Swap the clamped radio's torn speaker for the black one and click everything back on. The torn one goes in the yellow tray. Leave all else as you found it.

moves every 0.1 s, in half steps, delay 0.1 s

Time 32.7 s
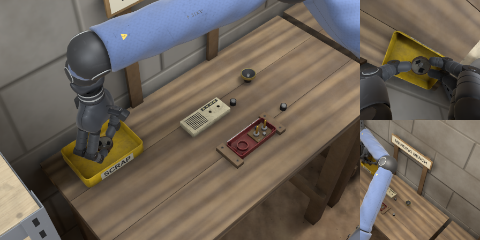C550 R446726418500600500460500408035t500470658i515528660m485528660e553624444

Rt500507497m500496500
hold
hold
hold
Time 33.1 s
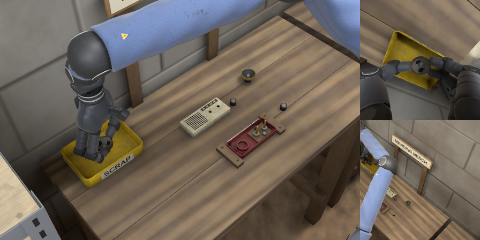C550 R446726418500600500460500408035t500470658i515528660m485529661e553624444

hold
hold
R504496501
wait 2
R501498498
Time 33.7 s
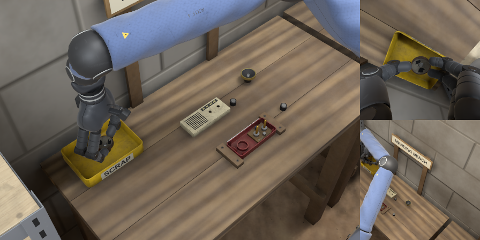C550 R447725418500600500460500408035t500470658i515528660m485529661e553624444

hold
R499508504500512500500e495504497
R496524514500530500500e493508498
R492538515500534500500e489524505
R493546512500524500500e485538513
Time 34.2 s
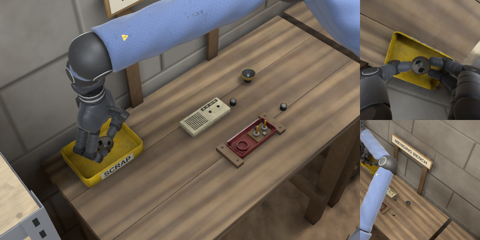C550 R446729420500600500448500415035t500470658i515528660m485529661e552626444

R496540507501512502500e487534514
R501528502e493522510
R503512497
R503504497
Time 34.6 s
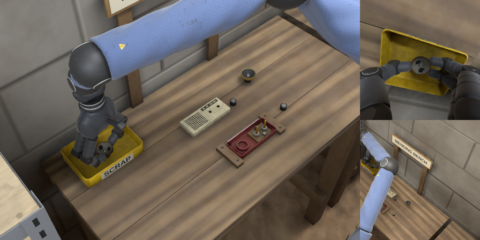C550 R445737421500600500441500419035t500470658i515528660m485529661e551630446

hold
hold
Rt500505498i500495499m500497499
R502500499t500501500i500498500m500499500
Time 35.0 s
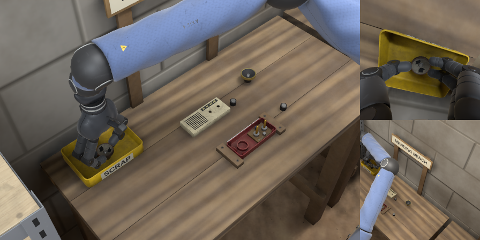C550 R445737421500600500441500419035t500470658i515528660m485529661e551630447

Rt500499500i500501500m500501500
R501498498t500498500i500502500m500502500
R501496498t500497500i500504500m500504500
R501492498t500496500i500505500m500505500
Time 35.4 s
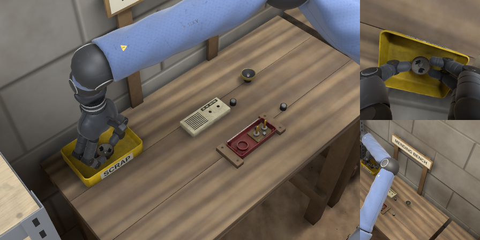C550 R445737421500600500442500419039t500468658i515530660m485530661e551630447

R502474499t500494503i500506502m500506502
R504456501t500496503m500504502
R512450507t500498502e513464488
R528460517e524454497
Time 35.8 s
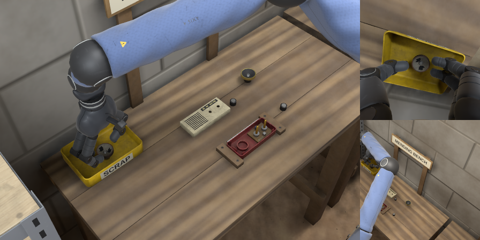C550 R445732421500600500442500419051t500462661i515536662m485536662e553625445

R553474535e545458533
R577486553500498500500e561470570
R595492567499496498500e574478587
R602496569499494498500e583480589
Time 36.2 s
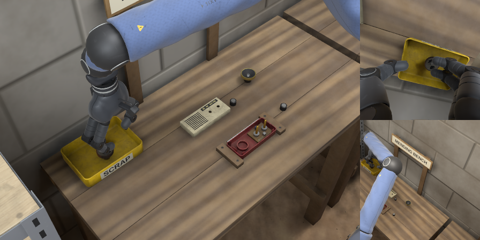C550 R457727430500600501442500418051t500462661i515536662m485536663e566617457

R602498569499492498500e586482584
R602496567499492498500e586484578
R602496569499492498500e589486573
R602498569499492498500e590488568
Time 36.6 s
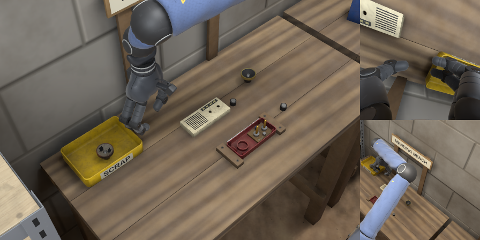C550 R479727445499600500447500415051t500462661i515536662m485536663e585613475

R600498570499492498500e590490562
R600496568499494498500e593490557
R600496568499494498500e593492551
R600498568501492498500e594494548
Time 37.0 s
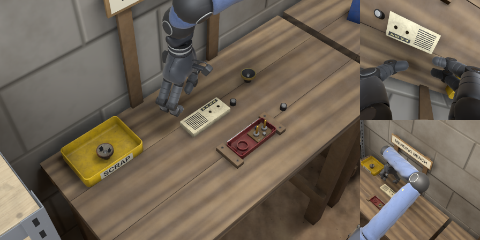C550 R500727460499600500451499413051t500462661i515536662m485536663e606610487

R600498568501492498500e595496544
R600496568499494498500e596498540
R600496568499494498500e599500537
R599498566501494498500e598502533
